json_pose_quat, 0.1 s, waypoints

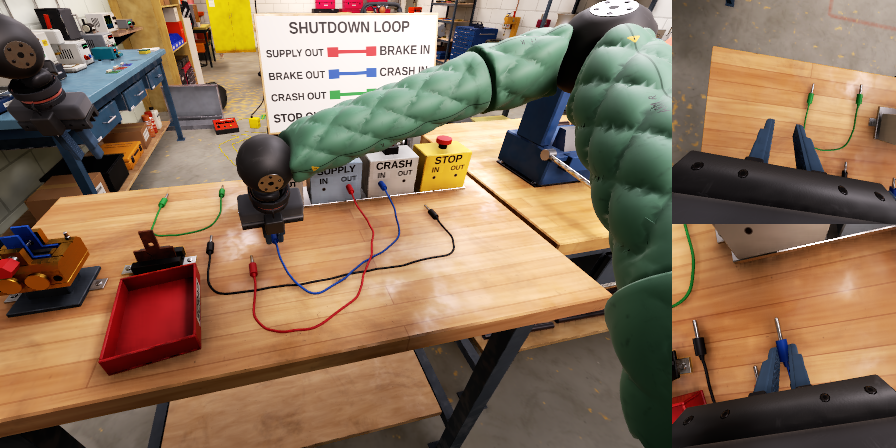R 671 -62 38, 34 -1 -94, -3 -100 0, 13. L 879 272 181, 32 -6 -95, -17 -98 0, 27. Camera 147 -25 441, 77 -25 -59, -31 -95 0
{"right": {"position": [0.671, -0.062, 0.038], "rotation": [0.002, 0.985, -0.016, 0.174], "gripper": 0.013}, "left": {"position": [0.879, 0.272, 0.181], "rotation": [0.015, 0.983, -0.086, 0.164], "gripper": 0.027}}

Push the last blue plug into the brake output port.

{"right": {"position": [0.716, -0.097, 0.054], "rotation": [0.004, 0.985, -0.008, 0.175], "gripper": 0.000}, "left": {"position": [0.879, 0.271, 0.181], "rotation": [0.014, 0.983, -0.086, 0.159]}}
